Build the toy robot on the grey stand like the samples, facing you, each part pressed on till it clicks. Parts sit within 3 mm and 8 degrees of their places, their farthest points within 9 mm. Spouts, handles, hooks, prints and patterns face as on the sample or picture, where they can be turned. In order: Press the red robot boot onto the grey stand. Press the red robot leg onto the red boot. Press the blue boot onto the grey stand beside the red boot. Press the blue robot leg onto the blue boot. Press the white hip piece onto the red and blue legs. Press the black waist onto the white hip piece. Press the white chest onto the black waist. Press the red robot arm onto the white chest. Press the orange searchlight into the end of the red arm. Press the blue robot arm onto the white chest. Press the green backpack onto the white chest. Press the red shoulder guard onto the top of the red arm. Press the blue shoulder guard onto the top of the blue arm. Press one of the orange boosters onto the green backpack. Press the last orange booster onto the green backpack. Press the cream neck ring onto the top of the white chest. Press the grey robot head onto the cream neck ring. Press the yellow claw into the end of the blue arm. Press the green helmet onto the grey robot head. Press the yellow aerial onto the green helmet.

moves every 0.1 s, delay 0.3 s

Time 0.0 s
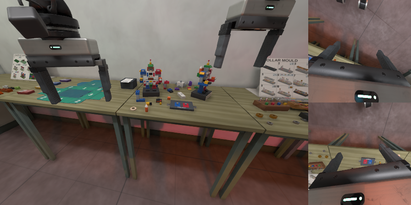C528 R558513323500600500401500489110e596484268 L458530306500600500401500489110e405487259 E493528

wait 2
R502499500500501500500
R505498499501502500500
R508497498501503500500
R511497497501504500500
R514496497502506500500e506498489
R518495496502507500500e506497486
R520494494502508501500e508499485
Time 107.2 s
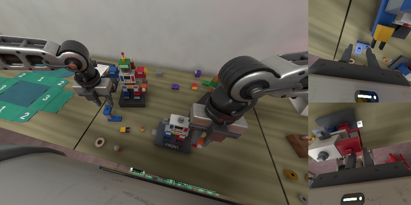C554 R536584272495598480597500475021e609516273 L450592312500600500600500497041e386519286 E512554

R500501500 L500506500
R501503500 L500511499
R501507500 L500514499
R500509500 L501514500e500511502
R500512500 L500512500e501510502
R500514500 L499509500
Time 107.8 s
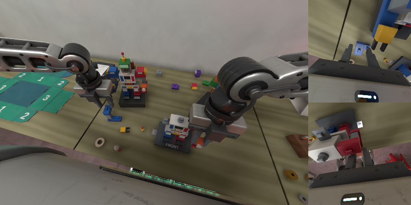C554 R536584272495598480597500476021e609516273 L450595312500600500600500497041e386519286 E512554

R500515500 L500506501
R500518500 L501504501500500500460
R500513501
R500505501 L500499501
R500500501 L500493501
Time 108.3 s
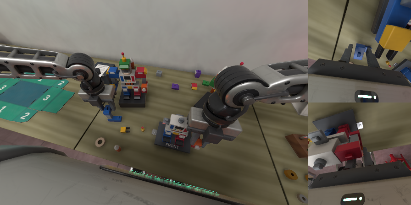C554 R536588272495598480597500476021e609519274 L450600312500600500600500497041e387523288 E512554

R500497501e499495500 L500484501
R500496501 L500474500
R500496501 L500471500
L500481499
R500497500 L500493499
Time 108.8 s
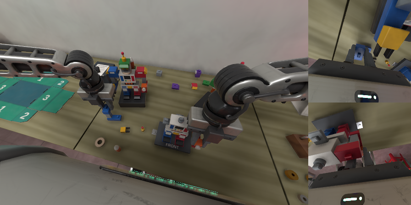C554 R536588272496598479597499476021e608518274 L450597312500600500600500497025e386522287 E512554

R500497500
hold
R500497500501500501510
R500497500501500501508
hold
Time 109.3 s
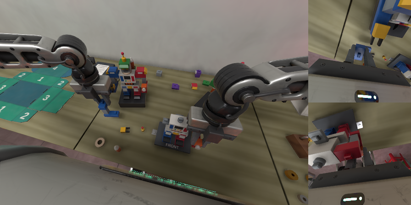C554 R536587272496598479597499476021e608517274 L450589312500600500600500497025e385520285 E512554

hold
R500499501 L500499500500501500500
R500491500 L503494498500507500500
R501481500501501500518 L508488494500513500500
R504469502504503499500 L513486490500516500500
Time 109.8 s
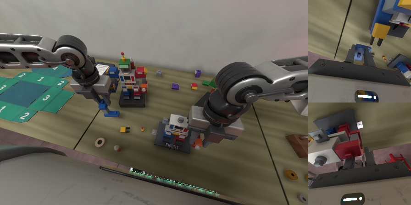C554 R536587272495598480597500476029e608517273 L450589312500600500600500497025e385520285 E512554

R510461505506505498500 L517488487500518500500
R520466508507505498500 L519491486500519500500
R530477511508505497500 L520492485500519500500
R539491514508505497500 L520493485499519500500e513488514
R545503516508505497500 L520495485499519499500
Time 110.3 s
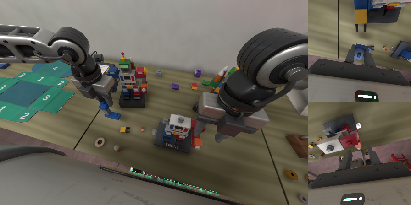C554 R539572273496599487596500471047e611510269 L456583307500600500596501471025e387518288 E512554

R548512516508505497500e523514458 L521496485500519500500
R548515515508505496500 L521495486500519500500
R548516513508505496500 L521495487500519500500
R548517510508505496500 L522495488500519500500
R549517508508505496500 L523495490500519500500
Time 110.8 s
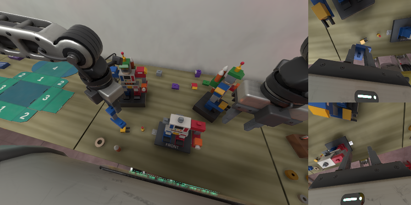C554 R561571281500600502592501462047e624512248 L467580299500600500579501439025e395512296 E512554

R549517506507505495500 L524495491499519500500
R549516503507505495500 L524495492499519499500
R549516500508505496500 L524495493500519499500
R549516498508505496500 L524495494500519500500e529490511
R549516498508505495500 L525495495500519500500e530492510
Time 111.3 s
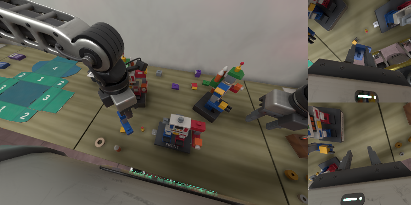C554 R588580286508598515588500453047e630522225 L480577293499600500552500415025e409508305 E512554

R547516497507505495500 L525495497500519500500e528497510
R544516497507505495500 L525496497500519500500e527498509
R532516498507505495500 L525496498500519500500e527497507
R519514499506505496500 L525496498500519500500
R508507500 L525497497500519500500
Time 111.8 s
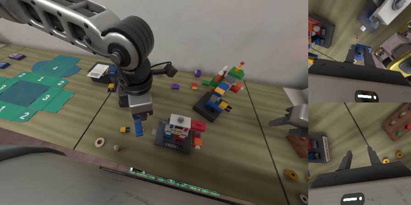C554 R614589285518594528584500445047e628529203 L493574291500600500519500402025e424505311 E512554

R503502500501501499500 L524500497500518499500
L520504498500515499500
R499500500 L515508498500512500500
L508506498
hold
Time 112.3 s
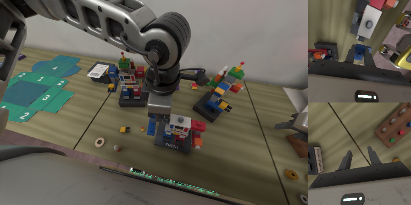C554 R621593284524591533581500441047e627531198 L506573289500600500484500401025e439504315 E512554

L500500500500500499500
hold
hold
L502501500
L504501499
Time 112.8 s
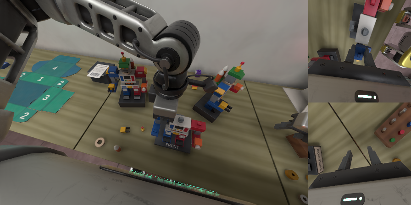C554 R621593284524591533581500441047e627531198 L509575289500600500476500403025e444506316 E512554

L503502499
L501502500
L500505500
L500509500
L500512500
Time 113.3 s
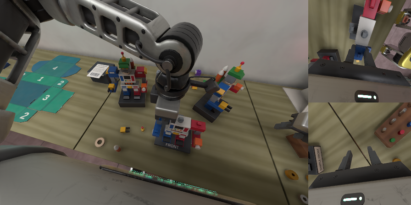C554 R621593284524591533581500441047e627531198 L510576288500600500476500403025e445506316 E512554

L500515500
L500515500500500500500
L501519500
L501515501
L501501501500500500500
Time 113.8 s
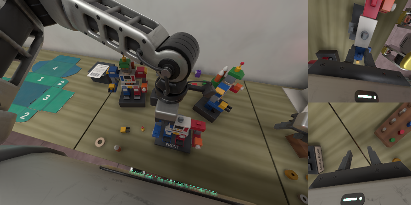C554 R621593284524591533581500441047e627531198 L510579289501600500476500403025e446508317 E512554

hold
hold
hold
hold
hold
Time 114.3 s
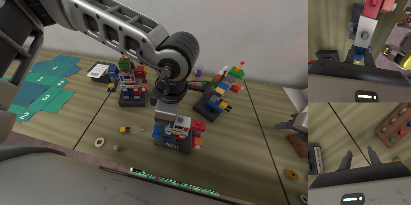C554 R621593284524591533581500441047e627531198 L510579289500600500476500403025e445508316 E512554

L502501501
L503500501
L503499500
L502498500
hold
L502498501
hold
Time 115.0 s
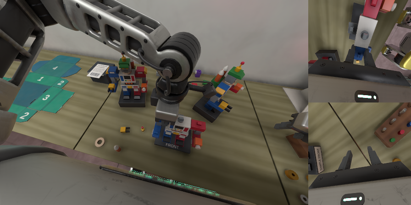C554 R621593284524591533581500441047e627531198 L510579289499600500476500403025e446508316 E512554

hold
L502498501500500498510
L502498501500500498508
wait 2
R502497499497501502486 L500495500
R506490497493502505500 L500487500
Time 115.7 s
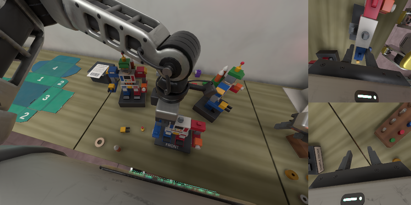C554 R621593284524591533581500441047e627531198 L511579289500600500476500403033e446508316 E512554

R510482495489503508500 L494481502
R511478493487503510500 L484480506500502500500
R511476494486503512500 L472484511500503500538
R511475494486503512500 L459491517500503500500
R511475493486503511500 L452496520500504500500
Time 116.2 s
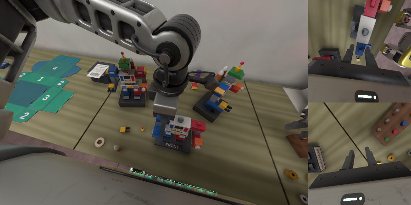C554 R624588283517596521579500438033e627530200 L509573289501600500475500403033e443506316 E512554

R512475493486503511500 L450499520500504501500e443509482
R512479494487503511500 L451501519500503501500e446510477
R510485494488503511500 L451501520500503501500e448511472
R507492496491503508500 L451501522500503501500e450512468
R503497498 L452500523500504500500
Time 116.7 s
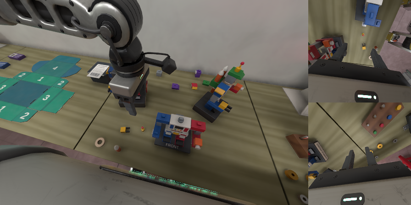C554 R631575279495600495575500434033e630527209 L486569299501600500469500405071e417508309 E512554

R501500499 L452501524500504500500
L453501525500503501500
L454501527500503501500
L454500528500504501500
L455500529501504501500
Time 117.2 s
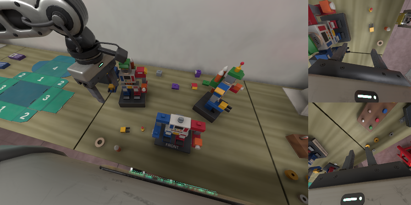C554 R633571278485598485573500431033e630525215 L460570311502600500463500407071e391515292 E512554

L456500530501504501500
L457501531500503501500
L458501532500503500500
L458501533500504500500
L458500533501504501500e501498501
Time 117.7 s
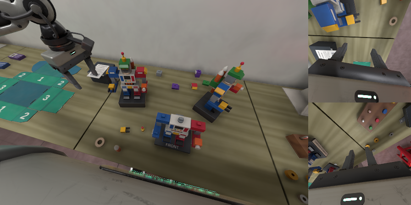C554 R633571278486598485573500431033e630525215 L435570327501600500457500410071e382522279 E512554

L460501533501504501500e503496505
L461502532501504500500e505496509
L468505526500503500500
L479508518501503501500
L489507510501503501500
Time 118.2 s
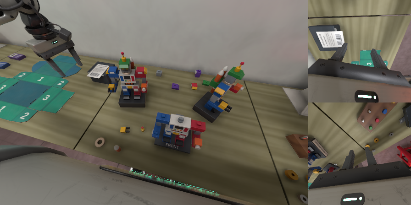C554 R633571278486598485573500431033e630525215 L415570342501600499452500412071e381522279 E512554

L496503505
hold
hold
hold
hold
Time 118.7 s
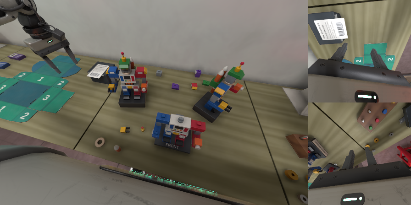C554 R633571278486598485573500431033e630525215 L404573351501600500447500415071e383521282 E512554

hold
B499500494
B497500484
B495500471
R501500499 L501500500 B493500460
B492501450
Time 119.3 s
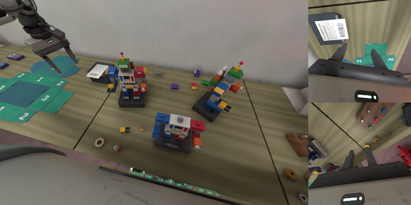C554 R633571278486598485573500432033e630525216 L404573351501600500447500415071e383521281 E512554

R500500499 L501500500 B490501441
R500500499 B489501434
L501499500 B488500428
B488501425
R500500499 L500500500500501500500 B487501422
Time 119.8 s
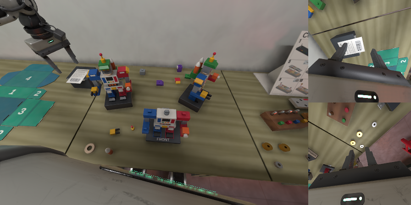C554 R633571277486598485573500431033e630525214 L404573351501600500447500415071e383521282 E512554

B487501422
L500500500 B487501424
B488501428
B489501433
B490501440
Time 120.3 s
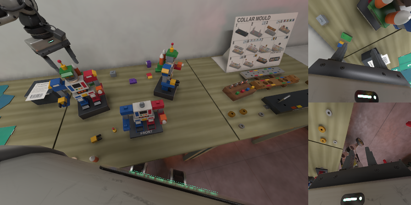C554 R633571277486598485573500431033e630526219 L405573351501600500447500415071e382521280 E512554

R500500501 B492500448
B494500458
L499500500 B495500469
R499500501499500500500 B496500481
L499500499500499500500 B498500492
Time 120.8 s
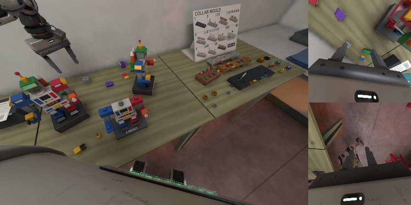C554 R633571277486598486573501431033e630526217 L405573351501600500447500415071e382521281 E512554

R499500501 L499500499
hold
hold
hold
L492506498
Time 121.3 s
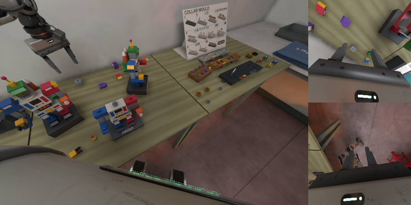C554 R633571277486598485573500431033e630525215 L404573351501600500447500415071e383521282 E512554

L482514496500500501500
L473521493
L468525492
L465527491
L464527491
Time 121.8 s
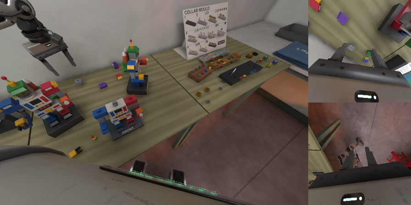C554 R633571277486598485573500431033e630525215 L399577350500600500447500415071e382522280 E512554

L464527491
L465527491
L466527492
L469527493
L478524495
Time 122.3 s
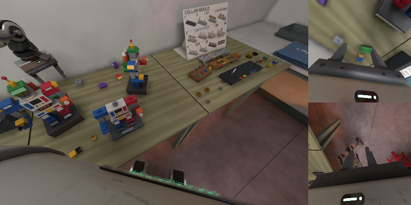C554 R633571277486598485573500431033e630525215 L380592345500600500447500415071e379526274 E512554

L487518496
L494510498
hold
hold
hold
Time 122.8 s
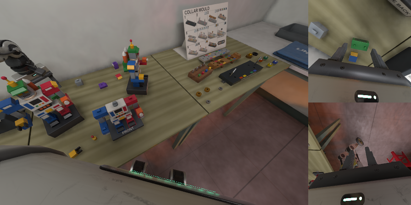C554 R633571277486598485573500431033e630525215 L368604341500600500447500415071e379528273 E512554

hold
L500505500500499500500
L501511500
L501514500
L500514500
L500512500
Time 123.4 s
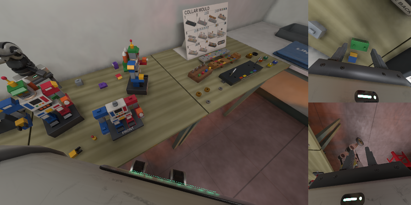C554 R633571277486598485573500431033e630525215 L368605342500600500448500415071e379529274 E512554

L500509500
L500506500
L500503500
hold
hold
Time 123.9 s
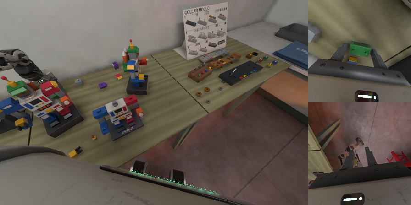C554 R633571277486598485573500431033e630525215 L368611342500600500448500414071e380530276 E512554

L500500500500500500460
L500500500500500500460
L500500500500500500460
L500500500500500500490
L500496500500499500490
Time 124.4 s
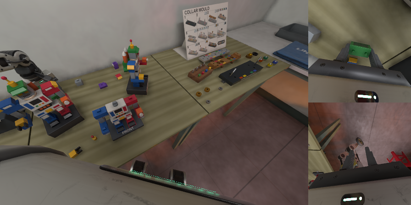C554 R633571277486598485573500431033e630525215 L368612342500600500448500414055e380530276 E512554

L501490500500496500490
L504486500500491500500
L508487500500485500500
L508491500500477500500
L505495500500468500500
L501499500500462500500
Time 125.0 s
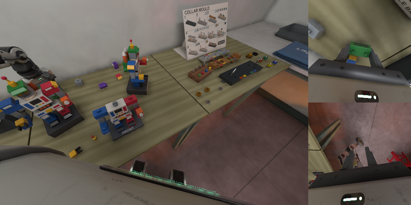C554 R633571277486598485573500431033e630525215 L369609342500600500454500411055e379529275 E512554

L500501500500460500500
L500500500501460500500
Re500501500 L500500500501460500500e500497500
L505497500500464500500
L514492502500473500500
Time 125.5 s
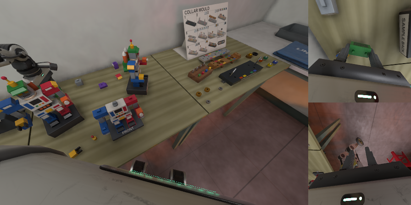C554 R633571277486598485573500431033e630525215 L371606342500600500519500402055e379529274 E512554

L526488501500479500500
L538485501500480500500
L546484501500480500500
L549485501500481499500
L549485499500481499500
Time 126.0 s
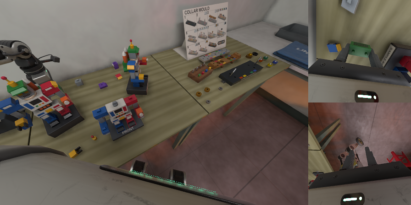C554 R633571277486598485573500431033e630526215 L379603342500600500567500426055e378528273 E512554

L549485498500480500500
L549485496500480500500
L548485493500480499500
L547485489500480499500e506493509
L546484485500480499500
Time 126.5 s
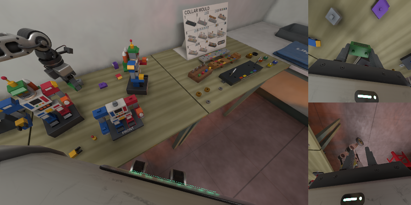C554 R633571277486598485573500431033e630526215 L405594342499600500589501455055e379527275 E512554

L545484482499481500500
L543485479499481500500
L542485476500480499500
L541485473500480499500
L540485472500480500500e510490514
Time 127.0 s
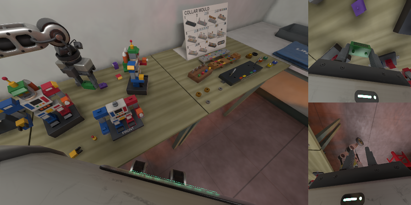C554 R633572277486598485573500431033e630526215 L430586334499600500599501489055e382524280 E512554

L539485471499480500500e512488516
L538487470499480499500e514489517
L537489471500480499500
L531495475500482499500
L520504482499486500500
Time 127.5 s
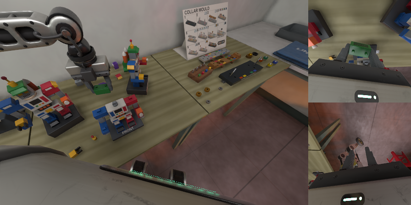C554 R633571277486598485573500431033e630526215 L450578321499600500597501522055e386520287 E512554

L510507490499491500500
L503504496
hold
hold
hold
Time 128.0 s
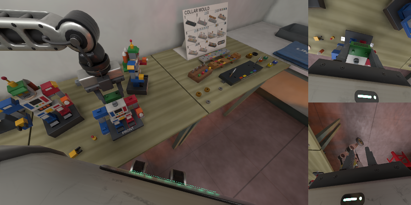C554 R633571277486598485573500431033e630526215 L464577309500600500587501549055e393517295 E512554

L500501499
L500502497
L500503498
L500503499
L500505500
L500508500
L500511500
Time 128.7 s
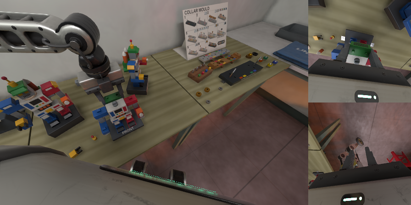C554 R633571277486598485573500431033e630526215 L464578308500600500587500549055e393518295 E512554

L500513500
L500515500
L500518499
L500515499
L500510499
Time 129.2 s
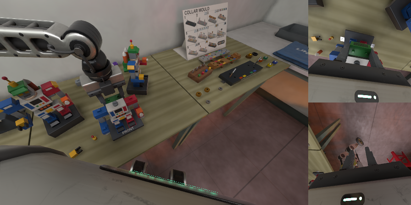C554 R633572278486598485573500431033e630526215 L464581309500600500587500549055e393519295 E512554

L500505499
L500500499
L500498499
L501497500
L501497500
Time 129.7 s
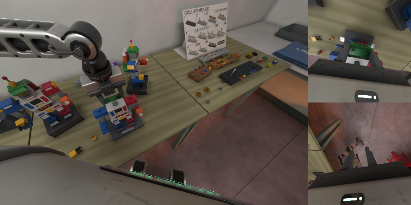C554 R633572277486598485573500431033e630526215 L463581308500600500587500549055e393519295 E512554

hold
hold
L500497500499500499510
L500497500499500499508
hold
hold
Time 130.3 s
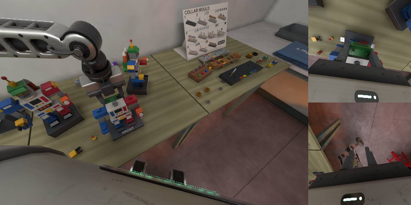C554 R633571277486598485573500431033e630526215 L463581308499600501587500549055e393519295 E512554

L500496500
L500487500
L499482503e501490498
L496481508500499500500
L490489518500498500484
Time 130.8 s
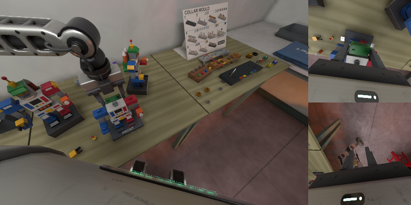C554 R633571277486598485573500431033e630526215 L463579308500600500587500549063e393519294 E512554

L484503531500498500500
L479514540500498500500
L477519544500498500500
L479521544500498500500
L481522545500498501500
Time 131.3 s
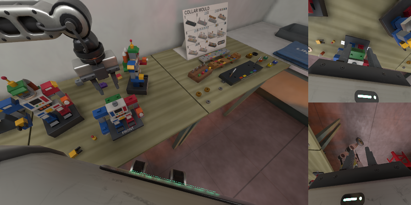C554 R633571277486598485573500431033e630526215 L458574319500600500586500551047e391517292 E512554

L483522546501498501500
L486522547501498500500e514504515
L489522547501498500500e519504519
L492521548501498500500e523505521
L495521549501498500500
